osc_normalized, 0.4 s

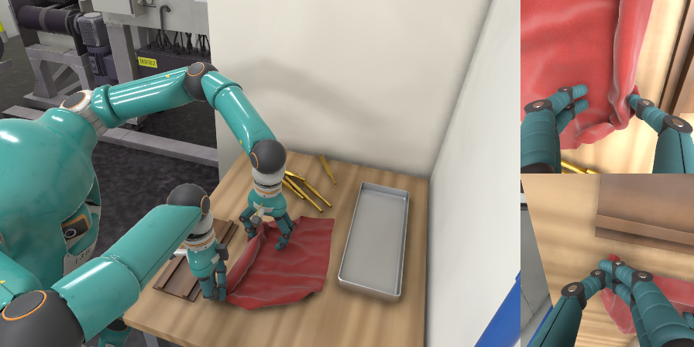R 482 -142 902, 16 -6 -98, 5 100 -5, 0, tips 0 7 141, 12 -4 145, -12 -5 144. L 573 26 902, 0 0 -100, -95 30 0, 56, tips 0 38 145, 12 -35 147, -12 -34 147. Base. Camera 606 -624 1583, -6 80 -60, 100 8 1

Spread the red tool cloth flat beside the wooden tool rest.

[0.000, 0.000, 0.000, 0.000, 0.000, 0.000, 1.00, 0.000, 0.000, 0.000, 0.000, 0.000, 0.000, 0.000, 0.000, 0.000, 0.000, 0.000, 0.009, 0.000, 0.000, 0.000, 0.04, 0.000, 0.000, 0.000, 0.000, 0.000, 0.000, 0.000, 0.000, 0.000, 0.000, 0.000, 0.000]
